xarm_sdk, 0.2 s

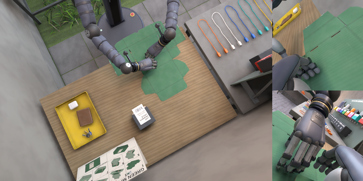R 656 -49 46, 6 37 -93, 16 91 38, 36, tips 15 21 125, 21 72 125, 4 73 125, -12 73 122, -27 75 109. L 583 9 17, 0 -1 -100, -10 99 -1, 67, tips 18 -5 124, 21 -87 125, 4 -88 125, -12 -88 122, -27 -88 109. Base. Camera 927 -303 1174, -14 7 -99, 48 88 0
right.set_servo_cartesian([656.1, -48.9, 46.2, 157.8, -0.2, 170.3])
right.set_gripper_position(320)
right.move_thumb(15.0, 21.3, 124.5)
right.move_index(21.1, 72.3, 125.2)
right.move_middle(4.0, 72.6, 124.8)
right.move_ring(-12.4, 73.2, 121.8)
right.move_little(-27.5, 75.0, 109.0)
left.set_servo_cartesian([583.5, 9.1, 16.9, -179.7, 0.1, -174.0])
left.set_gripper_position(592)
left.move_thumb(17.6, -5.1, 124.4)
left.move_index(21.2, -86.6, 125.2)
left.move_middle(4.1, -87.5, 124.8)
left.move_ring(-12.4, -87.8, 121.6)
left.move_little(-26.9, -87.9, 109.2)
base.move(0.0, 0.0, 0.0)

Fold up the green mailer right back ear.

right.set_servo_cartesian([658.6, -42.3, 31.1, 157.8, -0.2, 170.4])
right.set_gripper_position(313)
right.move_thumb(15.1, 21.5, 124.5)
right.move_index(21.3, 72.4, 125.6)
right.move_middle(4.1, 73.0, 125.3)
right.move_ring(-12.5, 73.1, 121.8)
left.set_servo_cartesian([584.1, 13.1, -1.3, -178.8, -0.2, -174.3])
left.set_gripper_position(447)
left.move_thumb(15.6, -16.1, 124.4)
left.move_index(20.8, -84.2, 125.4)
left.move_middle(4.1, -84.5, 124.8)
left.move_ring(-12.4, -88.0, 121.6)
left.move_little(-27.6, -89.6, 109.1)
